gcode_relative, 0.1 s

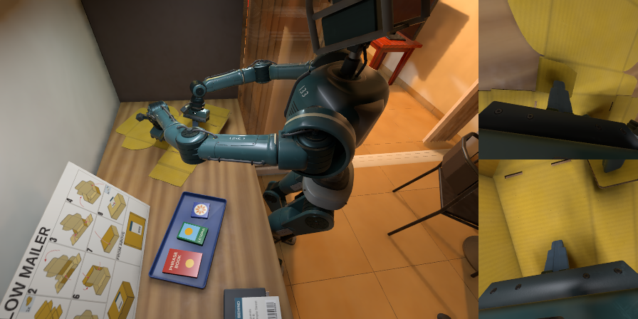R 555 -29 17, -1 27 -96, 100 9 1, 0. L 640 83 38, 23 -24 -94, 2 -97 25, 0. Base. Camera 84 661 743, 22 -63 -74, -92 -39 6

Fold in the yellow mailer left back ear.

T1 G91 G1 X0.0 Y0.0 Z0.0 A0.0 B0.0 C0.0 S0.3
T2 G91 G1 X0.8 Y-0.3 Z-1.1
